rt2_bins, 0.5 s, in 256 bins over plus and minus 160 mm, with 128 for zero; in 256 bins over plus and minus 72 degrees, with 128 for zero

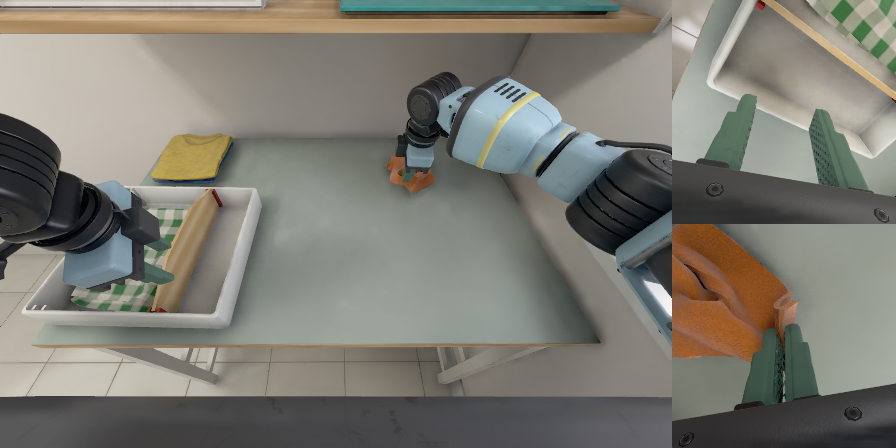R 679 -177 855, 16 -2 -99, -98 9 -16, 4. L 382 257 951, 22 0 -98, 92 34 20, 43. Base. Head 0 52. Camera 193 0 1278, 62 0 -79, 0 -100 0

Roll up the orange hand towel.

0 128 128 128 128 128 128 255 128 128 128 128 128 128 156 129 128 128 128 128
